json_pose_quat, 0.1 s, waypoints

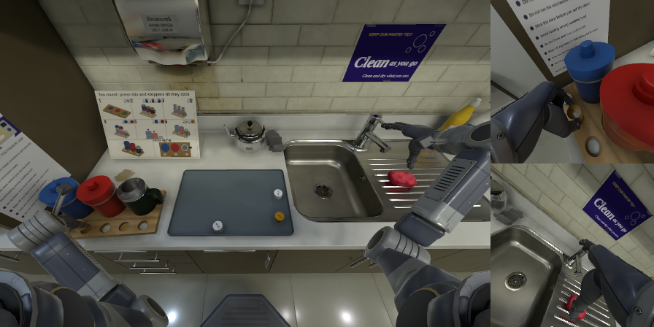R 540 -484 223, 21 0 -98, 98 1 21, 96, tips -12 -11 117, 26 138 102, 4 140 113, -16 134 108, -36 121 88. L 361 551 63, 34 -3 -94, -10 -99 -1, 14, tips 15 -27 124, 15 -67 125, 6 -45 62, -10 -43 55, -22 -42 51. Base. Head 0 49. Camera 111 0 650, 66 0 -75, 0 -100 0
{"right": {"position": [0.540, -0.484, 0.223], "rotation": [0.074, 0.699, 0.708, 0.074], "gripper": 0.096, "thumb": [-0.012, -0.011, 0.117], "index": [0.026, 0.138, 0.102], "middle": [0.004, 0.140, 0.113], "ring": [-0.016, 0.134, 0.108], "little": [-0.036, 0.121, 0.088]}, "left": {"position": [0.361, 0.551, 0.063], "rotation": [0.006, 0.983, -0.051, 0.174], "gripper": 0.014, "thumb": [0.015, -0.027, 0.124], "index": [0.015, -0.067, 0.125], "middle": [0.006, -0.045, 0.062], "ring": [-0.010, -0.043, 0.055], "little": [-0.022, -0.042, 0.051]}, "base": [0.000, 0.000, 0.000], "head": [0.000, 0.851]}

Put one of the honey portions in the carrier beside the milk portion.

{"right": {"rotation": [0.072, 0.697, 0.710, 0.072], "gripper": 0.095, "index": [0.025, 0.139, 0.102], "middle": [0.003, 0.139, 0.114], "ring": [-0.015, 0.133, 0.108]}, "left": {"position": [0.362, 0.552, 0.063], "rotation": [0.007, 0.983, -0.058, 0.174], "gripper": 0.000, "thumb": [0.016, -0.039, 0.121], "index": [0.017, -0.056, 0.122], "middle": [0.006, -0.045, 0.063], "ring": [-0.011, -0.044, 0.055], "little": [-0.021, -0.041, 0.051]}, "head": [0.001, 0.846]}
